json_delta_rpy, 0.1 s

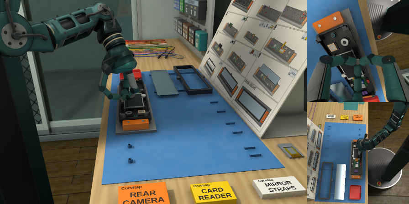R 209 206 53, 0 0 -100, -94 34 0, 9, tips 0 -14 136, 11 7 137, -11 6 136. Base. Camera 594 -423 370, -37 83 -41, 92 40 -2

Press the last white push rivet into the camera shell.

{"arm": {"position": {"x": 0.6, "y": 0.5, "z": -0.3}, "grip": 0.00}}
